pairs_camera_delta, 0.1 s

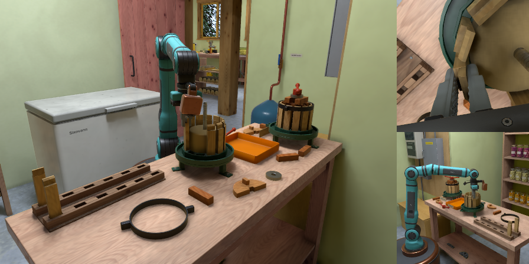R -46 -34 1062, -1 95 32, 96 -8 28, 13. Base. Camera 500, 0 -95 -32

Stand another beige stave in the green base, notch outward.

position x=+0 y=+13 z=+5 rotation rx=-0.1 ry=+0.0 rz=+0.0 grip=-13
